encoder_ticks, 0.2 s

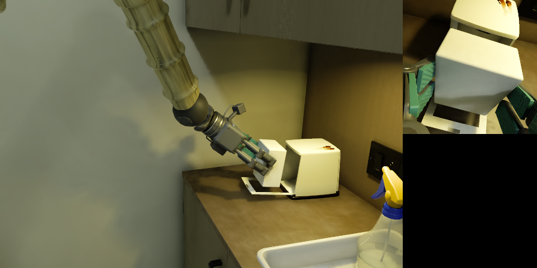R joints 134 9 -2 98 77 37 133, 888 -460 101, 49 -62 -61, -79 -62 -1, 82. Torso joints 536. Camera 51 -727 456, 84 44 -32, 47 -88 1
3572,2146,2021,3161,2928,2473,3561,82,536

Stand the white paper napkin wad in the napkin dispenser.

3551,2150,2019,3150,2906,2474,3581,81,536
